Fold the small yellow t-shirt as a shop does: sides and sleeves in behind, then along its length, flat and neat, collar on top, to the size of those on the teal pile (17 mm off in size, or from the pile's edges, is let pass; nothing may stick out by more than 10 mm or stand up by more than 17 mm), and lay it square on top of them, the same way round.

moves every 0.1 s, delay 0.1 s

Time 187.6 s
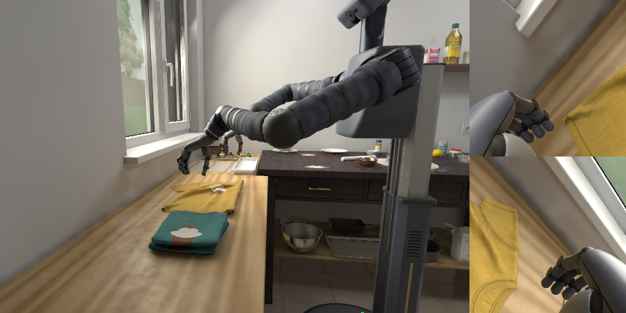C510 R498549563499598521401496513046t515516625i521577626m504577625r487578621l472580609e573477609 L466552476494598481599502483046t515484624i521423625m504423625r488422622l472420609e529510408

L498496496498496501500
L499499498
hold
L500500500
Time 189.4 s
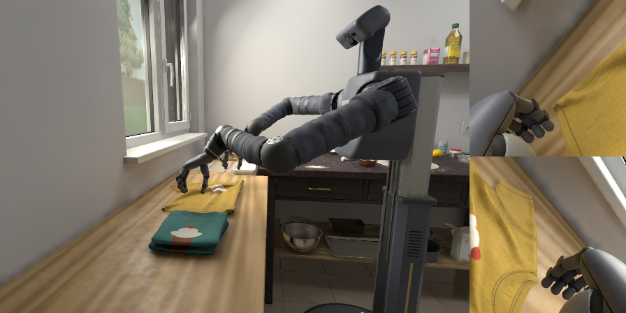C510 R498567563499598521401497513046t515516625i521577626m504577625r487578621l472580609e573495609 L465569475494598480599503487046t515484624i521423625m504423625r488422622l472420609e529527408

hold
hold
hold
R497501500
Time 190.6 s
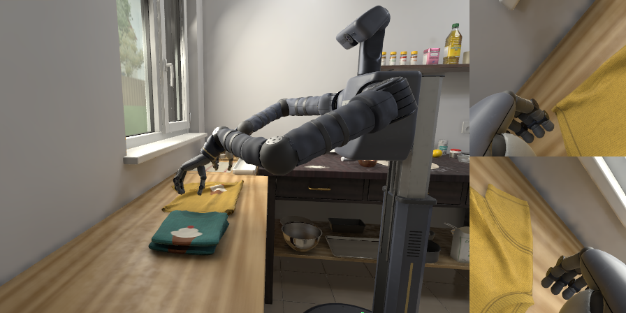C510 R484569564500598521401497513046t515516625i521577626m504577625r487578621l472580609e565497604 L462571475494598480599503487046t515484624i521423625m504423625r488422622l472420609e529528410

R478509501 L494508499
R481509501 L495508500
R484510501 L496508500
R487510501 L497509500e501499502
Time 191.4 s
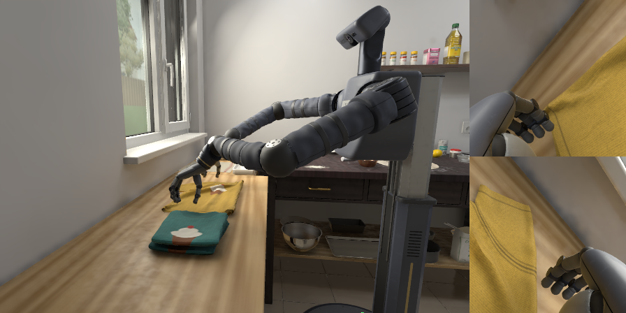C510 R471579565500598521401497513046t515516625i521577626m504577625r487578621l472580609e557501596 L459579475494598479599503487046t515484624i521423625m504423625r488422622l472420609e529530412

R497513499 L499512500
R498511500 L499510500
R499508500 L499507500
R500506500 L499505500
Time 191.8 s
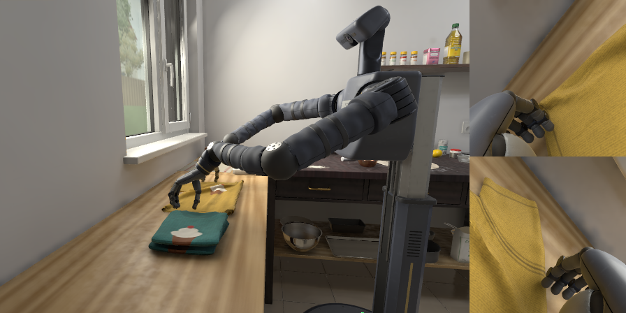C510 R470584565500598521401497513046t515516625i521577626m504577625r487578621l472580609e556504594 L458584475494598479599503487046t515484624i521423625m504423625r488422622l472420609e530532413

R500504499 L500503500
hold
R500500500
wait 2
R500501500 L500501500
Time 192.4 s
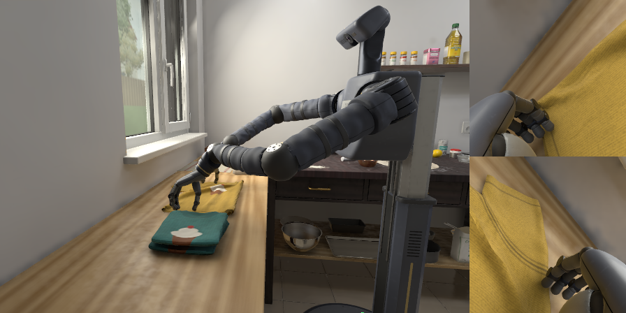C510 R470585565500598521401497513046t515516625i521577626m504577625r487578621l472580609e556505594 L458584475494598480599503487046t515484624i521423625m504423625r488422622l472420609e530532413

R500502500 L500502500
R500502500 L500503500
R500503501 L500503500
hold
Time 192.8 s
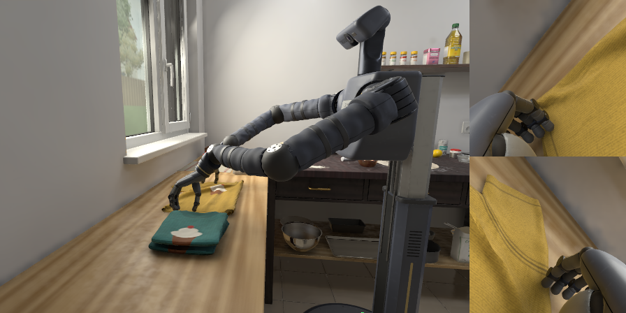C510 R470585565500598521401497513046t514516625i521577626m504577625r487578621l472580609e555505594 L458585474494598480599503487046t515484624i521423625m504423625r488422622l472420609e530532414

hold
R502503501t501505500i500496500m500496500r500496500l500496500 L501501500t500496500i500504500m500504500r500505500l500505500
R503503500i500495500m500495500r500495500 L502501500t500495500
R503503501t501505500i500495500m500495500l500495500 L503501499i500504500m500505500r500506500l500505500
R503503501t501505500i500494500m500495500r500495500l500495500 L503501499t500496500i500504500m500504500r500506500l500506500
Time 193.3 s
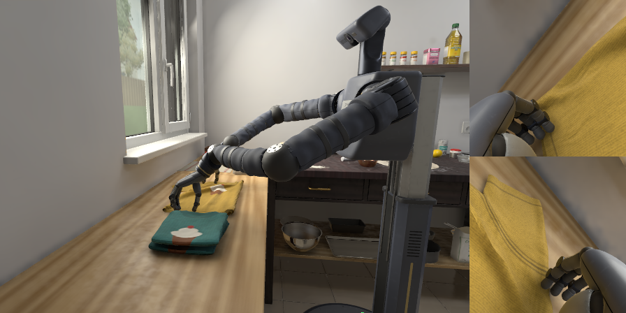C510 R471585565500598521401497513039t514519625i521573626m504573625r487574621l472577609e556505594 L459585474494598480599503487039t515480624i521426625m504426625r488426622l472424609e530533413

R503503500i500494500m500495500r500495500l500495500 L503501500t500496500i500504500m500504500r500506500
R503503500t500505500i500494500m500495500r500495500l500495500 L503501500i500504500m500504500r500506500l500505500
R504503500t500505500i500494500m500495500r500495500l500495500 L503501500t500497500i500504500m500504500r500506500l500505500
R504503500t501505500i500494500m500495500r500495500l501495500 L502501499t500496500i500504500m500504500r500506500l501505500
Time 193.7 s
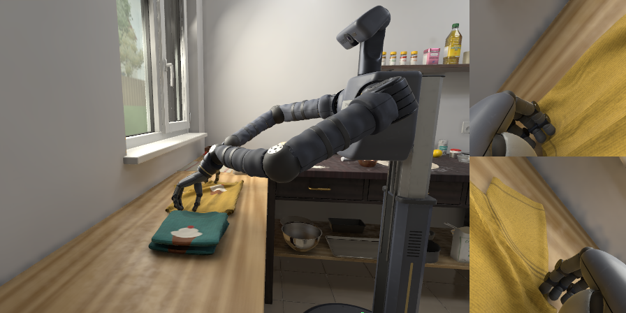C510 R472585564500598521401497513029t514523625i521567626m504567625r487568621l472570609e557505595 L460585474494598480599503487030t515476624i521430625m504431625r488434622l472431609e531533412

R503503501t501505500i500494500m500495500r500495500l501495500 L502501499i500504500m500504500r500506500l501505500
R503503501t501505500i500494500m500495500r500495500l500495500 L503501500t500496500i500505500m500504500r500506500l500505500
R504503500t501506500i500493500m500495500r500495500l500495500 L503501500t500496500i500505500m500505500r500506500l500505500
R504503500t500506500i500493500m500495500r500495500l500495500 L503501499t500496500i500505500m500505500r500506499l500505500
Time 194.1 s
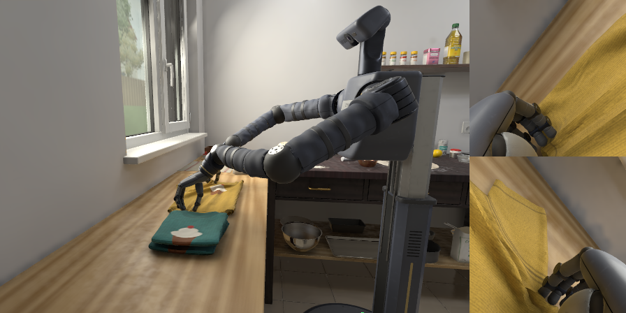C510 R473585564499598521401497513017t514529625i521560626m504561626r487562621l472564609e557505595 L462585474494598480599503487021t515472624i521434625m504436625r488442622l472437609e531533411

R504503500t501506500i500493500m500494500r500495500l500494500 L503502499500499500500t500496500i500505500m500505500r500506499l500505500
R504503500t500506500i500492499m500494500r500495500l500495500 L503502500t500496500i500505500m500505500r500506500l500505500
R504503500t500506500i500491498m500494500r500495500l500494500 L503501500500500500500t500496500i500506500m500505500l500505500
R503503500t500507500m500494500r500495500l500494500 L503502500t500496500i500506500m499505500r500505500l500505500
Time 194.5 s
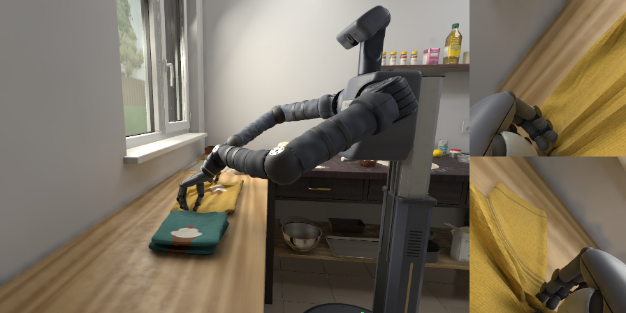C510 R475585564499598521401496513004t515534625i521553626m504554626r487556622l472557609e558505596 L463585474494598480599504487011t515467624i521439626m505442625r488449622l472444609e532534411

R502503500t500508499i500496499m500494499r500495500l500494500 Lt500496500i500506500m499505500l500505500
Rt501511497i499492498m500496498r500494500l500495500 Lt500495500i500507499m500505500l500505500
Rt503526490i498484494m501491496 L500502500t500495500i500508499m500505500
Rt505539481i497477489m501488493 Lt500494500i500507499m500506500
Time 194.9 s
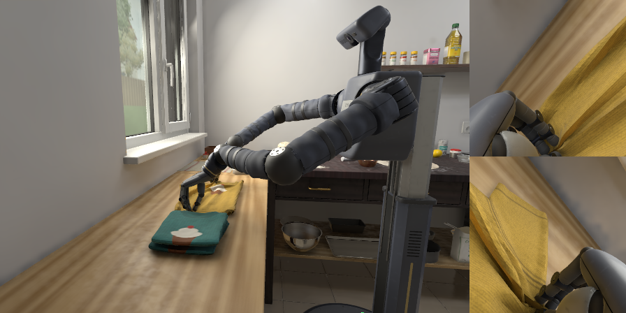C510 R475585564499598521401496513002t515535626i521553626m504553627r487549622l472550610e558505596 L463585474493598480599504487001t515463625i521445626m504448626r488453622l472450609e532534410

Rt506542477i497474487m501486492 Lt500493499i500504499
Lt501490497i500507498m501504498
Rt506541478 Lt502475490i499515494m501508495
Rt506542478 Lt504462481i498521490m501512493
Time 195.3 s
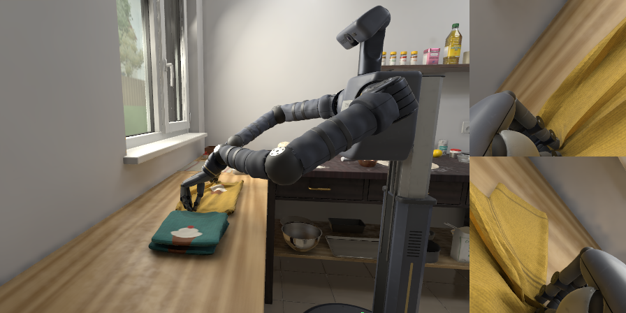C510 R475585564499598521401496513001t514537625i521552626m501552626r487547622l472549610e558505596 L463585474494598480599504487000t515463626i521448626m504450626r488453622l472451609e532534410

Lt505458478i497524489m501513493
hold
Rm504486493
hold
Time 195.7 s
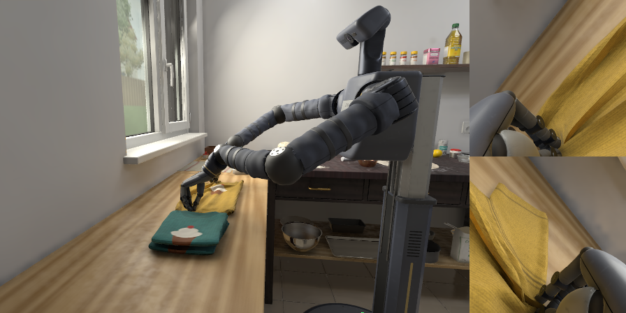C510 R475585564499598521401496513001t514537625i521552626m501552627r487547622l472549610e558505596 L463585474494598480599504487000t515459625i522448626m507452626r488453622l472451609e532534410

hold
Lt506463479
hold
hold
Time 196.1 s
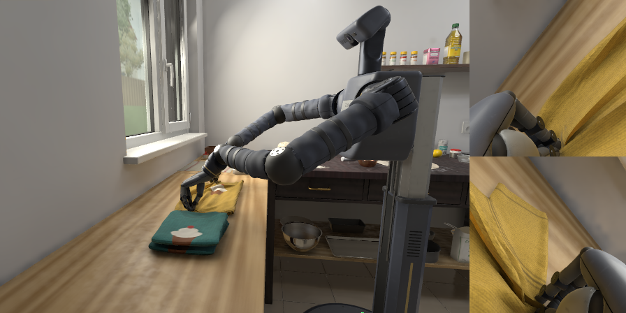C510 R475585564499598521401496513001t514537625i521552626m501552627r487547622l472549610e558505596 L463585474494598480599504487000t515457624i522449626m506452626r488453622l472451609e532534410

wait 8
L498502500
L497502500t504472485i498514494m498507495r499496501l499496501
L496502501t502496496i500496500m498491499r499483502l498486502
L496502501t501520500i501480500m499476500r499473501l499474501
L496502500t501530502i501475500m500476501r500480500l501479500
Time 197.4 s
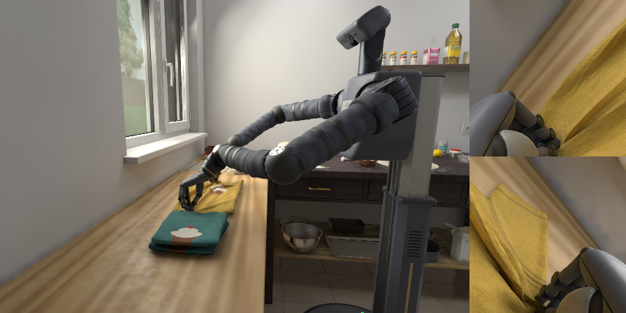C510 R475585564499598521401496513001t514537625i521552626m501552627r487547622l472549610e558505596 L462585474494598480599504487000t514458622i521445626m504443625r487437623l470437611e531534411

L496501500t501532502i499476499m500485500r501490498
L496501501t501523499i499480498m500490500r501493499l502493498
L495501501i499487498l501495499
L496500501i499494499
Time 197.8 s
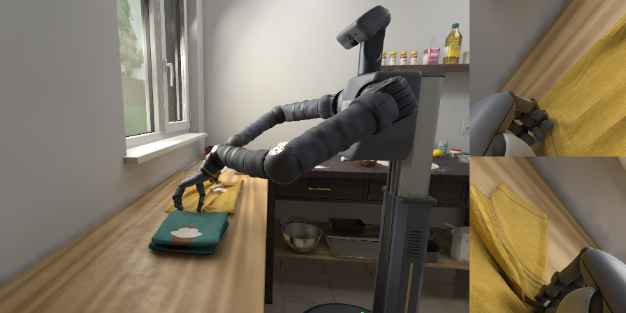C510 R475585564499598521401496513001t514537625i521552626m501552627r487547622l472549610e558505596 L461585474494598480599503487054t515490623i521417624m504424625r487424622l472422609e531534412

L497500501t500501500i500501501m500501500r500501500l500501500
L496500501t501480499i500512501m500506499r500504500l500504500
L496500500t502464495i500519499m500510498
L496500500t503461491i500520497m500510497
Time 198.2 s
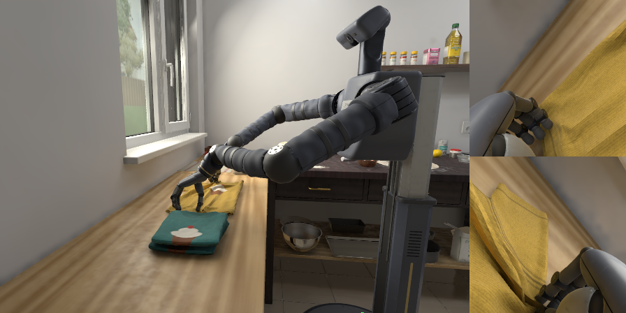C510 R475585564499598521401496513001t514537625i521552626m501552627r487547622l472549610e558505596 L460585474494598480599503487031t516474622i520427624m504429624r488426622l472424610e531533413

L497501501t502476493i500515497m500510498r500507500l500506500
L497500501t500496500i500507500m500508500r500510500l500510500
L497500501t498509504i500501501m500505501r500510500l500510500
Lt498510505i500500501m500503501r500508500l500508500
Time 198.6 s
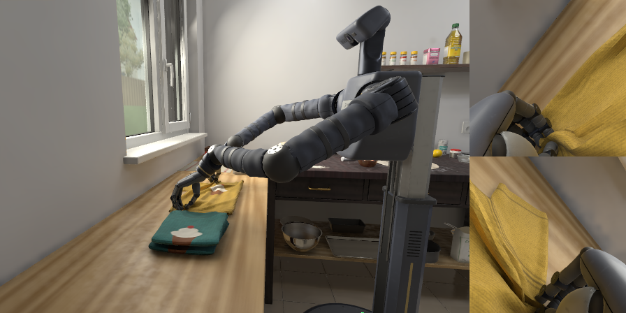C510 R475585564499598521401496513001t514537625i521552626m501552627r487547622l472549610e558505596 L458585474494598480599504487003t517457619i520439623m504439623r488436622l472434610e531533413

Lt499508504m500502501r500506500l500506500
Lt499506503i500498501
Lr500503499l500503500
Lt500503501m500501501r500503500l500503500
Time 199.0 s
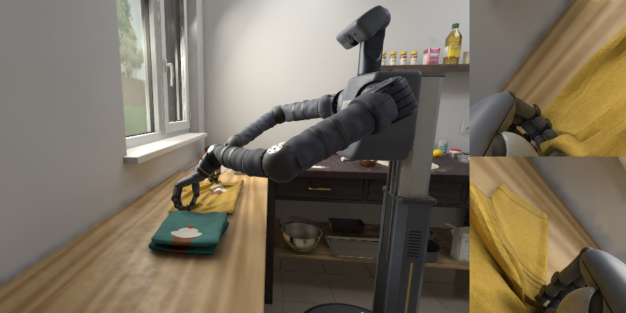C510 R475585564499598521401496513001t514537625i521552626m501552627r487547622l472549610e558505596 L458585475494598480599504487012t516466623i520437624m504441624r488442622l472440610e531533414

hold
Lt500502500m500501500
Lm500501500l500501500
Li501500501
Lt500501501
Lt500501501
L499501500r500501500
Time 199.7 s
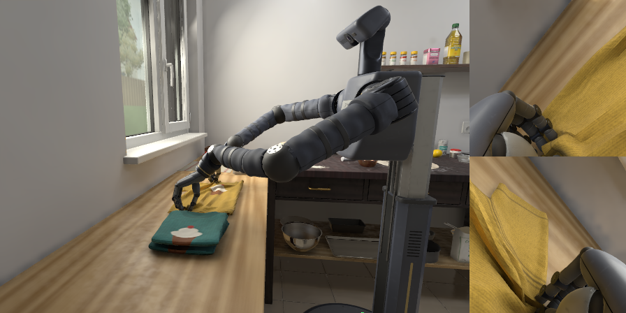C510 R475585564499598521401496513001t514537625i521552626m501552627r487547622l472549610e558505596 L458585474494598480599504487014t515469624i521438625m504442625r488444622l472442610e531533414

Lm500501500l500501500
L500499500t500502500i500498500m500498500r500497500l500497500
L500497500t500505500i500495500m500492500r500491500l499491500
L500496500t500506500i500493500m500488500r500491499l500488500
L500496500t500505500r500491499
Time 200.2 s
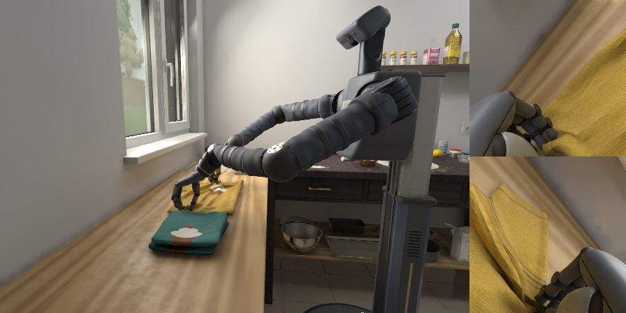C510 R475585564499598521401496513001t514537625i521552626m501552627r487547622l472549610e558505596 L458584474494598480599504487024t515473624i521433625m504435625r488437622l471435610e530533413

L502497500r500492500l501493499
L503498500
L504500500e499497497
L504501500l500499500
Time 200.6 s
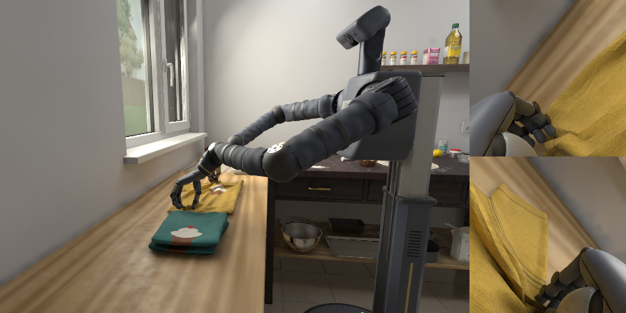C510 R475585564499598521401496513001t514537625i521552626m501552627r487547622l472549610e558505596 L460583474494598480599504487030t515476624i521430625m504430625r487430622l472428609e530532412

L503502500
L502503500
L500504500
L500505500
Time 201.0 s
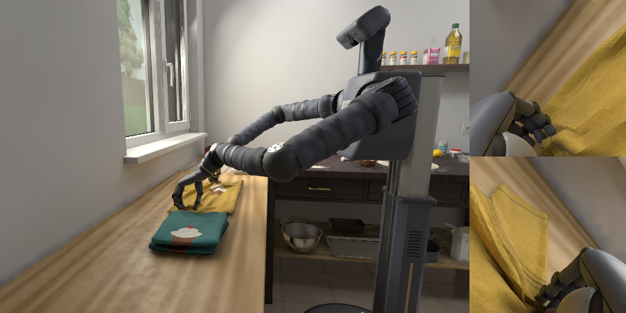C510 R475585564499598521401496513001t514537625i521552626m501552627r487547622l472549610e558505596 L460584474494598480599504487031t515476624i521430625m504430625r487429622l472427609e531532412

hold
hold
hold
L499498500t500503500i500497500m500497500r500498500l500498500
L499496500t500504500
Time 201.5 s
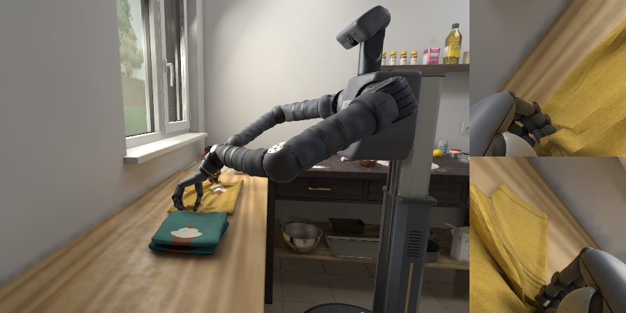C510 R475585564499598521401496513001t514537625i521552626m501552627r487547622l472549610e558505596 L461585474494598480599504487031t515476624i521430625m504430625r487429622l472427609e531533412

L500495501t500503500r500498500
L501496503t500501500
L502498504
L502500505
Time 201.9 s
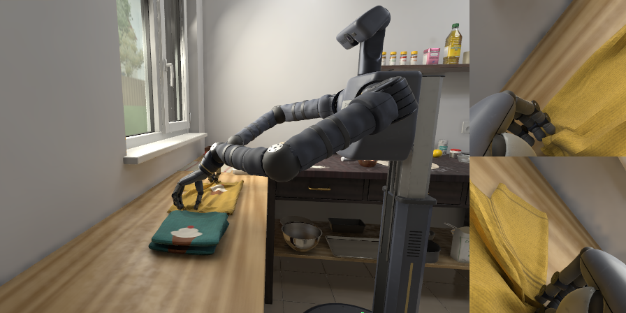C510 R475585564499598521401496513001t514537625i521552626m501552627r487547622l472549610e558505596 L461583475494598480599504487037t515479624i521427625m504427625r487427622l472426609e530532412

L501503503
L500505501
L500506500
L500505500
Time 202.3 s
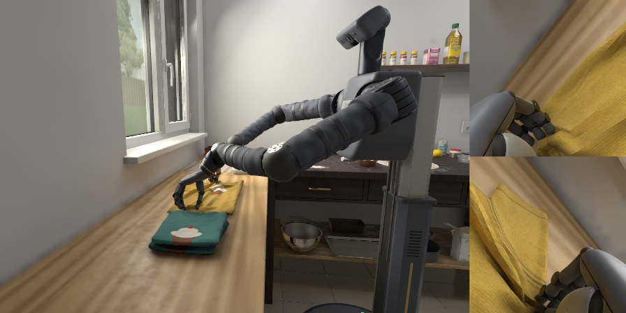C510 R475585564499598521401496513001t514537625i521552626m501552627r487547622l472549610e558505596 L461584476494598480599504487037t515479624i521427625m504427625r487427622l472426609e531533413

hold
hold
L501501500t500496500i500503500m500504500r500505500l500505500
L502501500t500495500i500504500m500505500l500506500
L502501500t500495500i500504500m500505500r500505500
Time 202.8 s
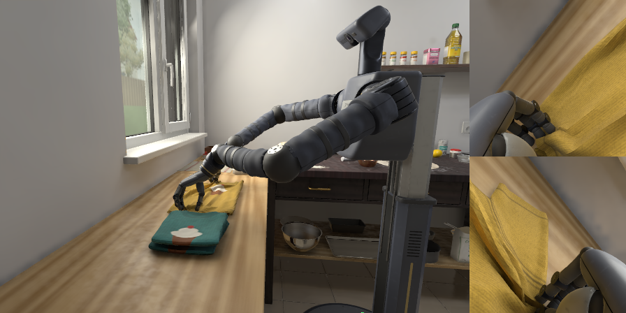C510 R475585564499598521401496513001t514537625i521552626m501552627r487547622l472549610e558505596 L462585476494598480599504487034t515478624i521429625m504429625r487430622l472428609e531533413

L502501500t500496500i500504500m500505500r500505500l500505500
L502501500t500496500i500504500m500505500r500505500l500505500
L502501500t500496500i500504500m500505500r500505500l500505500
L502501499t500496500i500505500m500505500r500505500l501505500
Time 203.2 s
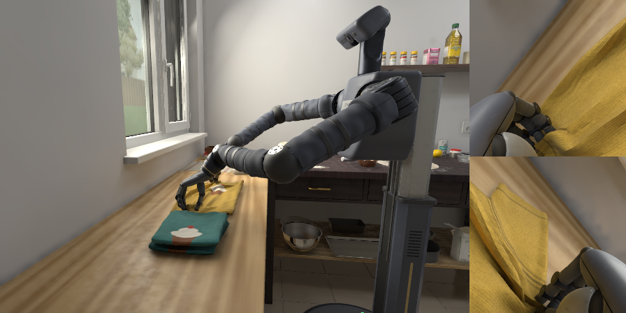C510 R475585564499598521401496513001t514537625i521552626m501552627r487547622l472549610e558505596 L463585476494598480599504487023t515473624i521433625m504436626r487436622l472435609e531534412

L502501499t500496500i500505500m500506500r500505500l501505500
L502501500t500496500i500505500m500506500r500506500l500505500
L502501500t500495500i500505500m500506500r500506500l500504500
L502501500t500495500i500505500m500506500r500506500l500504500
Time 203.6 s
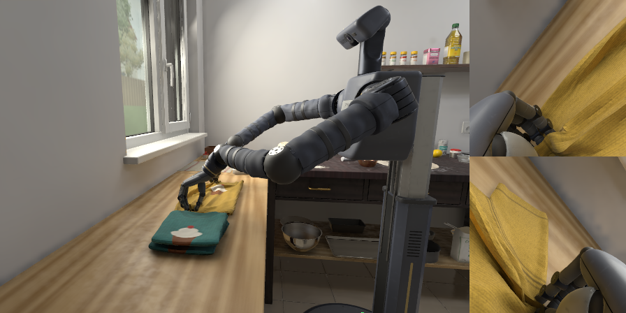C510 R475585564499598521401496513001t514537625i521552626m501552627r487547622l472549610e558505596 L464585476494598480599504487012t515468624i521439625m504442626r487443622l472441609e531534412

L502502500t500495500i500505500m500506500r500506500l500505500
L502502499t500495500i500506500m500506499r500506500l500505500
L503502499t500494500i500506500m500507499r500506500l500505500
Lt500494499i500506499l500505500
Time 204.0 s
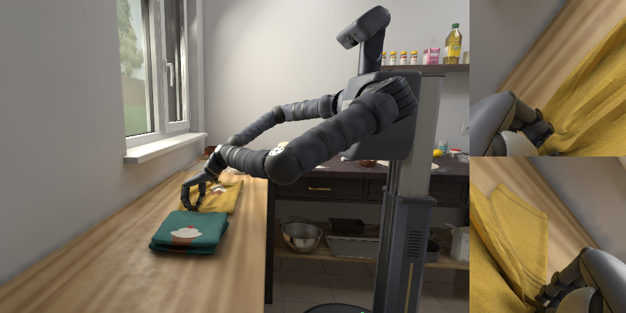C510 R475585564499598521401496513001t514537625i521552626m501552627r487547622l472549610e558505596 L465585475493598480599504487002t515464625i521444626m504448626r487450622l472447609e532534411

Lt500492499i500507499
L500502500t500496499i500508498
Lt502482494i499510496m501507496
Lt504467486i498516493m501512494
